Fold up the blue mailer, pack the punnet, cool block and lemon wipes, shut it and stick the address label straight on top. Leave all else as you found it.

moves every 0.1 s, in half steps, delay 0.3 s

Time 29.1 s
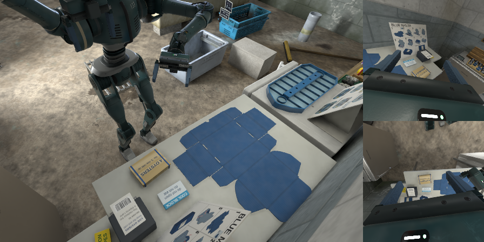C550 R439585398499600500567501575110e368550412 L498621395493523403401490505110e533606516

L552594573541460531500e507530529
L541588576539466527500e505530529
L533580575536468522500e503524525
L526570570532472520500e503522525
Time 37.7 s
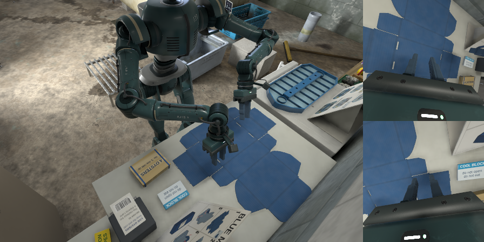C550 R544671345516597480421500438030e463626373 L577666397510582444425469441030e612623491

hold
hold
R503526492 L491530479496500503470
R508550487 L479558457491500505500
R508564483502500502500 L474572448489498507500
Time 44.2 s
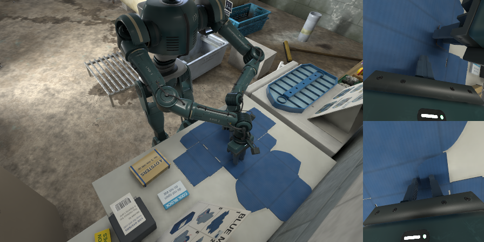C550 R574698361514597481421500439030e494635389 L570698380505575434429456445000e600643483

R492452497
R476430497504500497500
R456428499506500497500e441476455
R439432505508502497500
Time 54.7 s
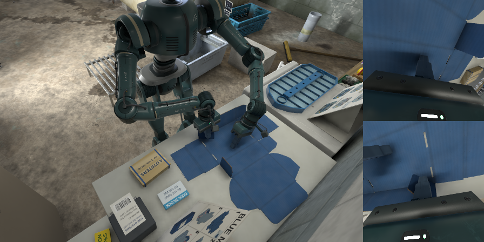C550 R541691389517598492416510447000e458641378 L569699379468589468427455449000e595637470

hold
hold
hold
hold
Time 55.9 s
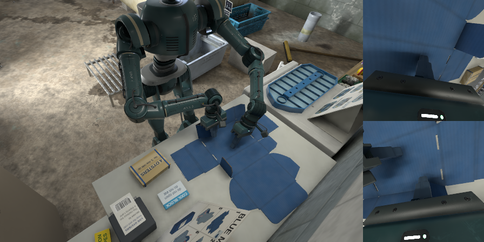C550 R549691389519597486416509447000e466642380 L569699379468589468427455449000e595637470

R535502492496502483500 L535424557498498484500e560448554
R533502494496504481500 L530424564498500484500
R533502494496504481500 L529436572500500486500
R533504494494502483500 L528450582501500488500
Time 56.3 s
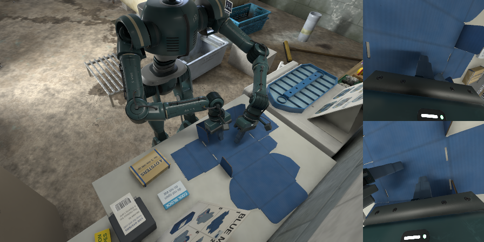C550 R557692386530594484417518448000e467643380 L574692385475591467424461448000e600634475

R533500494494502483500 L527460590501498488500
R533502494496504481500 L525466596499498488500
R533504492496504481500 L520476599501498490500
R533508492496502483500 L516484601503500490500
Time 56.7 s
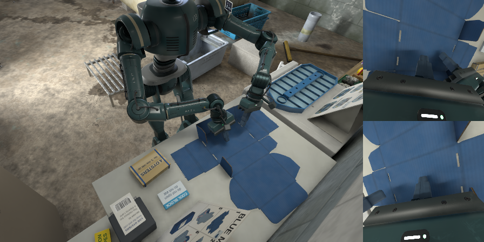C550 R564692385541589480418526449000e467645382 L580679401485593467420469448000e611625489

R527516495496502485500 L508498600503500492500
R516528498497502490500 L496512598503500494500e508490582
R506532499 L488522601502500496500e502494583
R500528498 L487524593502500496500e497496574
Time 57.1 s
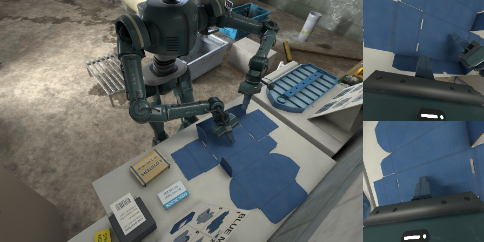C550 R571693383552582476421535450000e468647384 L584674422493594467419475447000e617620508

R500516500 L491518557
L496508520
hold
hold
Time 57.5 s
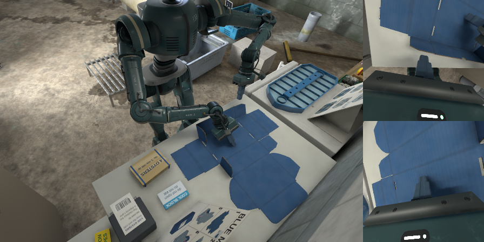C550 R572698383555580475422538450000e468650385 L582679442496595468418479447000e618619525

hold
hold
R500510500 L507522495
R500512500 L513544492498500498500
L515556490
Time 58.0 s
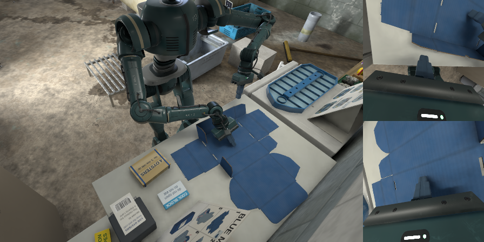C550 R572699383555580475422538450000e468651386 L582679443496595468418479447000e618619527

L516554488498500498500
L514554488
L516550486496500500500
L523528477494500503500
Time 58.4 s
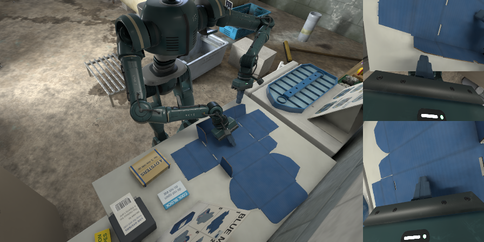C550 R572699383555580475422538450000e468651386 L584688441497594467418479447000e617622526

L530506465495500507500
L529490457497500510500
L524484455499500512500
L514482453503502512500
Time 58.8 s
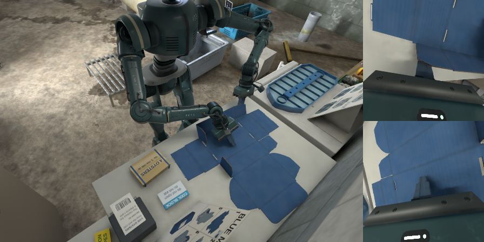C550 R572699383555580475422538450000e468651386 L588696437496593465418477448000e617626525

L502480452505504511500
L492482453509504507500
L483486456512502503500
L475490459512502497500
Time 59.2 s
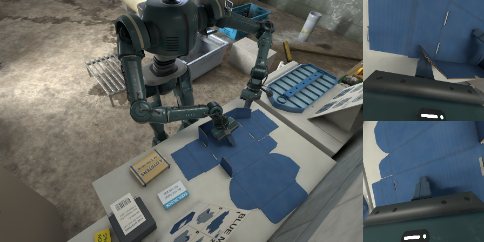C550 R572699383555580475422538450000e468651386 L592693428488593465420470448000e617625519

L468494462511502493500e490492434
L463500469512500485500
L460504477513500479500
L455508486511500477500
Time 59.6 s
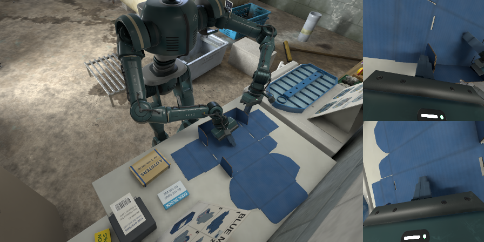C550 R572699383555580475422538450000e468651386 L587690419486595474419474448000e616625506

L454512494507498479500
L453514506506498483500
L458514513506500485500
L476510511
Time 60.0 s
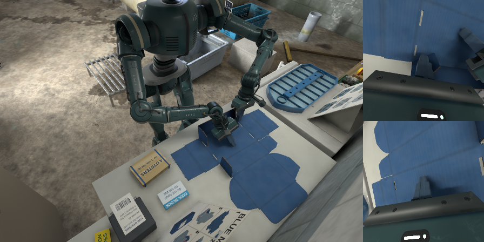C550 R572699383555580475422538450000e468651386 L579691415501598482416490446000e613624492

L492506503
hold
L502502500
hold
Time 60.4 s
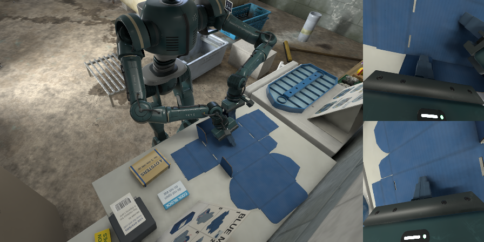C550 R572699383555580475422538450000e468651386 L572693417510598485416500446000e609625485

L511496493
L531486476500500504500
L551480462497500506530
L566478458495500505500
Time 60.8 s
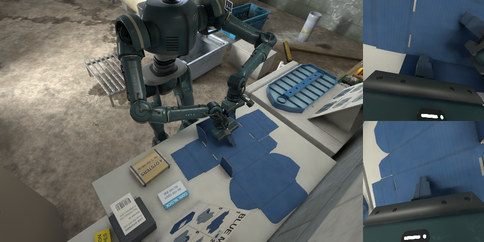C550 R572699383555580475422538450000e468651386 L572693417509598485416500446000e610625486

L576480457496500503500
L588486456494500501500
L596496455494500499500
L600506458496500498500e496496487
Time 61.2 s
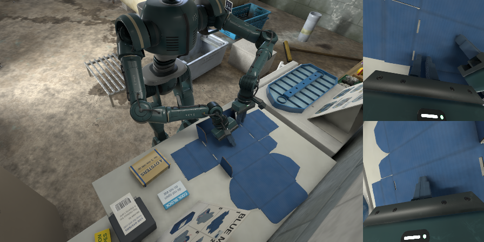C550 R572699383555580475422538450000e468651386 L583689409506598483416495446017e610623486

L598516460499500494500e489498476
L599524462499500490500
L591534467499500490500
L570544474501500492500
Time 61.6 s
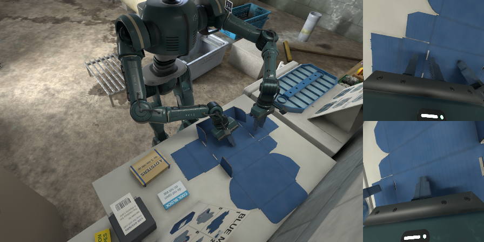C550 R572699383555580475422538450000e468651386 L603688400506598479416494446030e610622485

L546546484501500494500
L521538493
L506526499
hold
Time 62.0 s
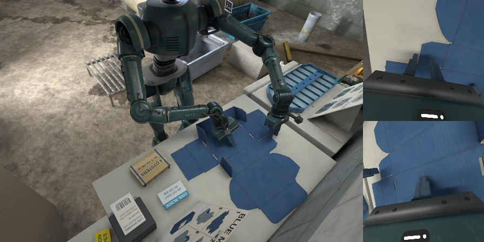C550 R572699383555580475422538450000e468651386 L620696393512597480416499446030e605625478

L500508500
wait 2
L499506496495500509500
L497504494490500517500
L493502491490500513500
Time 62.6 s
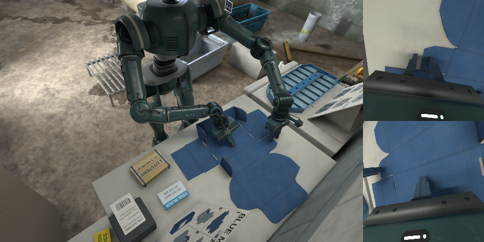C550 R572699383555580475422538450000e468651386 L622699393513597479416500446030e604627476

L491502491497500506500
L487502490
L487502490
hold
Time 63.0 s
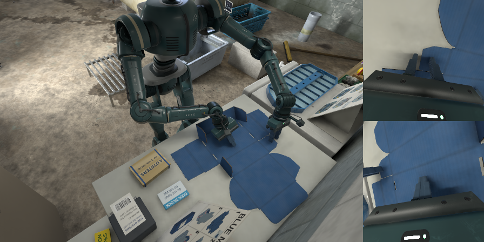C550 R572699383555580475422538450000e468651386 L621699392505596474416490446030e604629478

hold
L497498496
L495494495
L495486495498500502500
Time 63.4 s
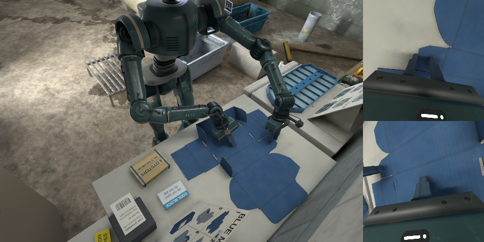C550 R572699383555580475422538450000e468651386 L620699391505597474416490446030e603629477

L495480495495500505500
L491474493495500507500
L489470491495500509500
L483466488495500509500
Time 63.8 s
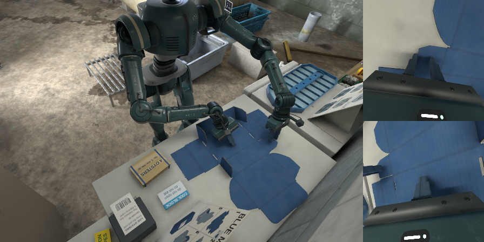C550 R572699383555580475422538450000e468651386 L620697391505596474416490446031e604628477

L483468488493500509500
L496478498493502511500
L515496508492502513500
L526524515493500511500e508510517
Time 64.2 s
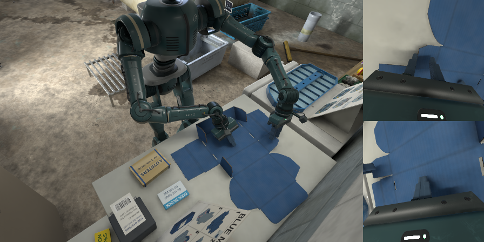C550 R572699383555580475422538450000e468651386 L618691390500596471417483446031e605626479

L524542515495500509500
L511544507497500506500
L500536498
L489520491498500502500
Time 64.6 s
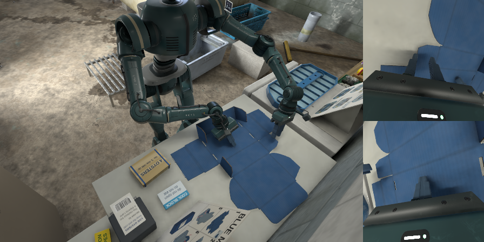C550 R572699383555580475422538450000e468651386 L621692392492594466418474448030e607627482

L485506490498500504500
L487494490495500509500
L491486493490500517500
L491480493485500522500
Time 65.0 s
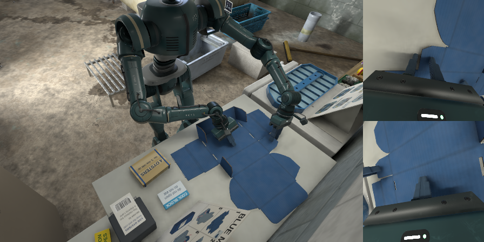C550 R572699383555580475422538450000e468651386 L620698391489593464419471449030e606631481

L487474490485500522500
L478472485490500517500
L472472480495500509500
L466472478500500498500
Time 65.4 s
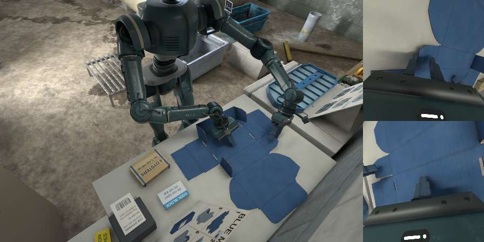C550 R572699383555580475422538450000e468651386 L619694390479588457424457451030e606632483

L463474473508502487500
L463484473517502476500
L466492478522500468500e484460452
L470496478522500464500
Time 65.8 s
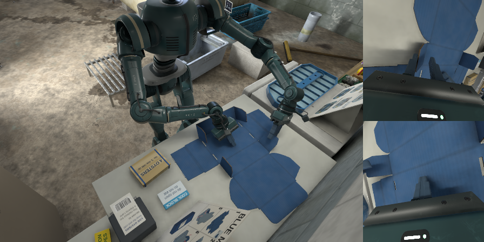C550 R572699383555580475422538450000e468651386 L613688386476586455425454452030e607631484

L472498478522500464500
L468502478520500468500
L468508478517500474500
L466516478510500485500
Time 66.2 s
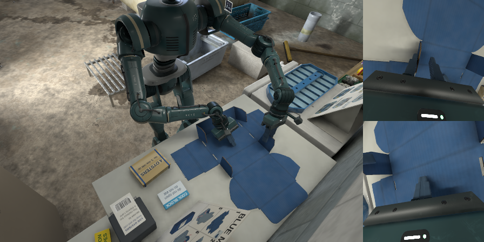C550 R572699383555580475422538450000e468651386 L605686382497595469417481447030e603624475

L467524476
L472532478500500498500
L476538483
L481542488
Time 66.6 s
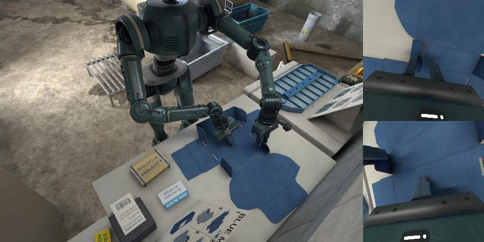C550 R572699383555580475422538450000e468651386 L598688377513597479416500446030e594621463

L487544492
L495530495
hold
hold
